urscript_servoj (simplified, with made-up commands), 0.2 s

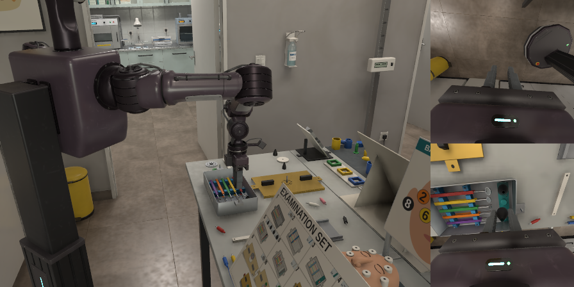R joints 96 61 -121 104 -66 -3 -6, 421 -322 101, -3 -2 -100, -67 -74 4, 25. L joints 103 63 -118 101 -73 2 82, 457 345 164, 0 1 -100, -70 -71 -1, 24. Torso joints 857. Base. Camera -527 -892 709, 76 53 -38, 56 -83 -3
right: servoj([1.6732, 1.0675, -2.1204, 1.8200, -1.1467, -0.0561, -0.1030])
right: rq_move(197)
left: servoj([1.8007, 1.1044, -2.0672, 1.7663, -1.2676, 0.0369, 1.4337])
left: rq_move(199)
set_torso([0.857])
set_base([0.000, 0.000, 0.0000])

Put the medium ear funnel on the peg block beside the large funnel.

right: servoj([1.6698, 1.0889, -2.1264, 1.8184, -1.1428, -0.0628, -0.1255])
right: rq_move(254)
left: servoj([1.8014, 1.1021, -2.0672, 1.7637, -1.2682, 0.0384, 1.4332])
set_base([0.000, 0.000, -0.0004])
